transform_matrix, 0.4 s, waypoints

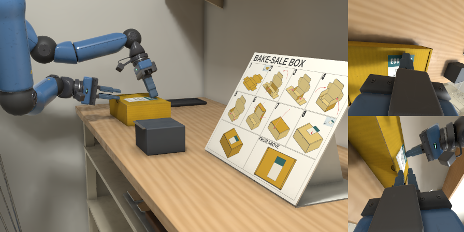R 520 -46 960, 88 -44 -17, 17 -5 98, 13. L 652 -93 952, 13 -40 -91, -37 -87 33, 0. Base. Camera -344 -1370 1196, 64 74 -20, 76 -65 -1
right matrix: 0.447 0.165 0.879 0.520 0.894 -0.055 -0.444 -0.046 -0.025 0.985 -0.172 0.960; gripper: 0.013
left matrix: 0.918 -0.373 0.133 0.652 -0.294 -0.867 -0.402 -0.093 0.266 0.330 -0.906 0.952; gripper: 0.000
base: 0.000 0.000 0.000

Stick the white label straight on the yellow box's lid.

right matrix: 0.447 0.165 0.879 0.500 0.894 -0.055 -0.445 -0.062 -0.025 0.985 -0.172 0.968
left matrix: 0.919 -0.372 0.131 0.640 -0.294 -0.868 -0.401 -0.090 0.263 0.330 -0.907 0.962
